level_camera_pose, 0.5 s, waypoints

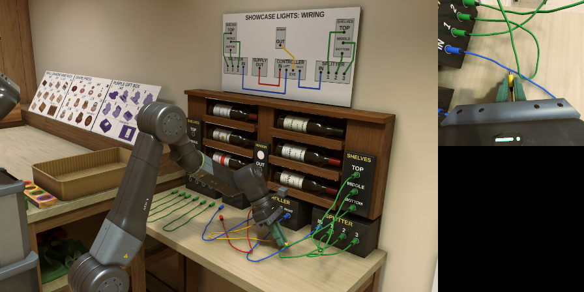R 207 598 1087, 46 85 -26, -49 0 -87, 12. Base. Camera 1414, 0 26 97, 100 -1 0
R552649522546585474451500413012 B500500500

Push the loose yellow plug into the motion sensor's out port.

R546632527550585481464500407000
